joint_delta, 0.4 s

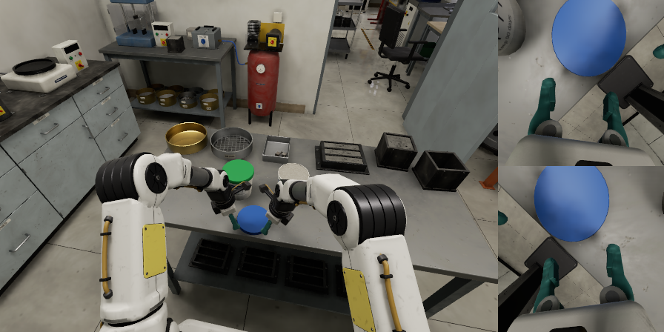R joints -16 48 7 89 6 33 -46, 512 31 881, 11 20 -97, 88 -47 0, 72. L joints 25 46 26 99 -12 33 -59, 512 167 882, 11 -20 -97, -88 -47 0, 72. Torso joints 672. Camera 26 17 1580, 72 14 -68, 19 -98 0

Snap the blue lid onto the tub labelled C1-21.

R491514490490513498486500 L491515492490492496500500
